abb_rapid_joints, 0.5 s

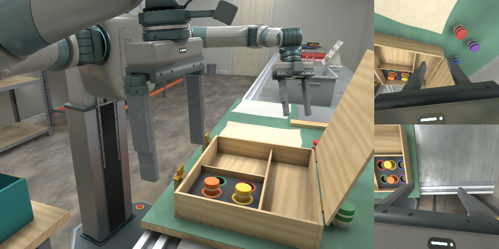R joints 93 65 -71 92 -91 106 -153, 601 -497 257, 9 0 -100, 0 -100 0, 128. L joints 92 42 -89 102 -92 61 6, 686 117 169, 29 -41 -87, 82 58 0, 63. Torso joints 670. Base. Camera 809 -828 447, -46 82 -35, 87 50 1
T_ROB_R: MoveAbsJ [92.6,64.6,-71.2,91.7,-90.6,106.5,-153.3], vmax, fine, tool0;
T_ROB_R: g_MoveTo 128.0;
T_ROB_L: MoveAbsJ [91.7,41.7,-89.4,101.9,-91.6,61.3,6.4], vmax, fine, tool0;
T_ROB_L: g_MoveTo 62.8;
Set_torso [670.1];
Set_base [0.0,0.0,0.0];

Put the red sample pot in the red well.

T_ROB_L: MoveAbsJ [83.6,42.1,-89.7,87.0,-91.5,55.8,-5.7], vmax, fine, tool0;
Set_base [-0.1,0.1,0.0];
